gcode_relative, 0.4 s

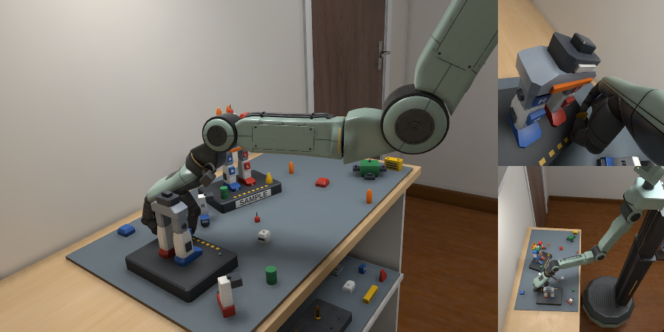R 668 256 35, 5 3 -100, 87 48 6, 6, tips 24 37 129, 24 69 131, 8 54 76, -14 52 68. Base. Camera 34 723 476, 60 -71 -36, -78 -62 -8

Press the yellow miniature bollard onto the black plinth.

G91 G1 X-0.5 Y0.3 Z-7.3 A0.0 B0.0 C0.0 S0.0
